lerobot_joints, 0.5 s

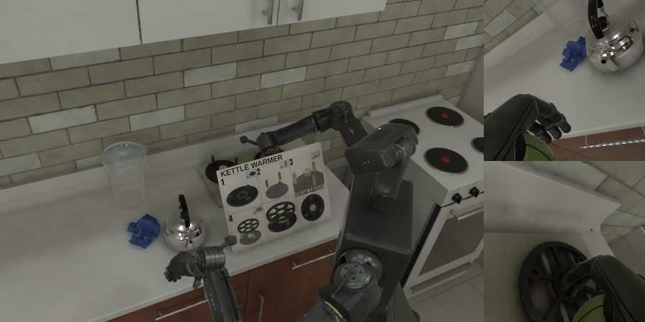R joints 100 66 -123 97 62 -90 130, 434 -496 30, -1 0 -100, -9 -100 0, 52, tips 15 8 125, 23 75 125, 7 76 125, -10 40 62, -21 39 56. L joints 66 58 -61 115 65 -71 29, 491 211 131, -1 0 -100, -92 40 1, 42, tips 15 -18 124, 21 -75 126, 4 -76 125, -13 -76 122, -28 -78 109. Torso joints 468. Base. Camera 154 904 1206, 21 -75 -63, -95 -31 5
{"right_j1.pos": 100.5, "right_j2.pos": 66.3, "right_j3.pos": -122.6, "right_j4.pos": 96.9, "right_j5.pos": 61.8, "right_j6.pos": -89.9, "right_j7.pos": 130.1, "right_grip.pos": 55, "right_thumb_x.pos": 15.2, "right_thumb_y.pos": 7.8, "right_thumb_z.pos": 124.9, "right_index_x.pos": 23.0, "right_index_y.pos": 74.6, "right_index_z.pos": 125.2, "right_middle_x.pos": 6.5, "right_middle_y.pos": 75.7, "right_middle_z.pos": 125.1, "right_ring_x.pos": -9.6, "right_ring_y.pos": 40.2, "right_ring_z.pos": 62.2, "right_little_x.pos": -21.1, "right_little_y.pos": 39.4, "right_little_z.pos": 56.2, "left_j1.pos": 66.5, "left_j2.pos": 58.4, "left_j3.pos": -60.5, "left_j4.pos": 114.5, "left_j5.pos": 65.2, "left_j6.pos": -70.8, "left_j7.pos": 29.3, "left_grip.pos": 44, "left_thumb_x.pos": 15.1, "left_thumb_y.pos": -18.1, "left_thumb_z.pos": 124.1, "left_index_x.pos": 21.2, "left_index_y.pos": -75.4, "left_index_z.pos": 125.7, "left_middle_x.pos": 3.9, "left_middle_y.pos": -75.6, "left_middle_z.pos": 125.1, "left_ring_x.pos": -12.7, "left_ring_y.pos": -75.7, "left_ring_z.pos": 121.9, "left_little_x.pos": -27.6, "left_little_y.pos": -78.0, "left_little_z.pos": 109.0, "t1.pos": 468.4, "forward.pos": 0.0, "left.pos": 0.0, "turn_left.pos": 0.0}

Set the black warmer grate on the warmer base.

{"right_j1.pos": 106.1, "right_j2.pos": 68.5, "right_j3.pos": -119.0, "right_j4.pos": 99.3, "right_j5.pos": 63.6, "right_j6.pos": -97.2, "right_j7.pos": 125.6, "right_grip.pos": 39, "right_thumb_x.pos": 16.4, "right_thumb_y.pos": 38.3, "right_thumb_z.pos": 120.7, "right_index_x.pos": 22.0, "right_index_y.pos": 56.7, "right_index_z.pos": 121.8, "right_middle_x.pos": 5.4, "right_middle_y.pos": 57.1, "right_middle_z.pos": 119.9, "right_ring_x.pos": -9.5, "right_ring_y.pos": 41.3, "right_ring_z.pos": 56.6, "right_little_x.pos": -20.6, "right_little_y.pos": 39.5, "right_little_z.pos": 52.9, "left_j1.pos": 66.4, "left_j2.pos": 58.5, "left_j3.pos": -60.5, "left_j4.pos": 114.7, "left_j5.pos": 65.2, "left_j6.pos": -70.8, "left_j7.pos": 29.4, "left_grip.pos": 44, "left_thumb_x.pos": 15.3, "left_thumb_y.pos": -17.9, "left_thumb_z.pos": 124.1, "left_index_x.pos": 21.2, "left_index_y.pos": -75.5, "left_index_z.pos": 125.7, "left_middle_x.pos": 3.9, "left_middle_y.pos": -75.6, "left_middle_z.pos": 125.1, "left_ring_x.pos": -12.6, "left_ring_y.pos": -75.8, "left_ring_z.pos": 121.8, "left_little_x.pos": -27.5, "left_little_y.pos": -77.4, "left_little_z.pos": 108.9, "t1.pos": 468.5, "forward.pos": 0.0, "left.pos": 0.0, "turn_left.pos": 0.0}
